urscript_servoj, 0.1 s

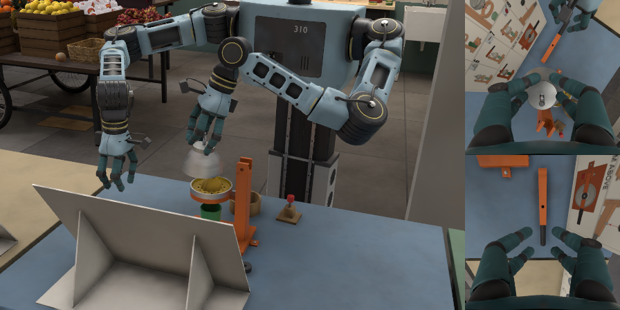R joints 72 53 -86 91 -101 81 -151, 504 -271 170, 0 0 -100, 99 17 0, 28, tips 19 -22 131, 19 22 131, -19 22 131, -19 -22 131. L joints 60 9 -62 103 -126 97 -62, 442 -82 295, 22 -29 -93, -76 -65 3, 11, tips 19 17 128, 19 -10 126, -19 -31 131, -19 30 131. Torso joints 833. Base. Camera 1340 457 719, -82 -41 -40, -46 89 3
servoj([1.2643, 0.9170, -1.4923, 1.5931, -1.7633, 1.4102, -2.6269]) # right
rq_move(191) # right
set_thumb([0.019, -0.022, 0.131]) # right
set_index([0.019, 0.022, 0.131]) # right
set_middle([-0.019, 0.022, 0.131]) # right
set_ring([-0.019, -0.022, 0.131]) # right
servoj([1.0538, 0.1555, -1.0739, 1.7893, -2.2023, 1.6899, -1.0787]) # left
rq_move(229) # left
set_thumb([0.019, 0.017, 0.128]) # left
set_index([0.019, -0.010, 0.126]) # left
set_middle([-0.019, -0.031, 0.131]) # left
set_ring([-0.019, 0.030, 0.131]) # left
set_torso([0.833])
set_base([0.000, 0.000, 0.0000])

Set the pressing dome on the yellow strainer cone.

servoj([1.2648, 0.9157, -1.4924, 1.5938, -1.7637, 1.4109, -2.6250]) # right
set_middle([-0.019, 0.021, 0.131]) # right
set_ring([-0.019, -0.021, 0.131]) # right
servoj([1.0295, 0.1258, -1.1580, 1.8648, -2.2049, 1.7002, -1.0754]) # left
set_index([0.019, -0.009, 0.126]) # left
set_middle([-0.019, -0.009, 0.125]) # left
set_ring([-0.019, 0.008, 0.125]) # left
set_base([0.000, 0.000, -0.0001])
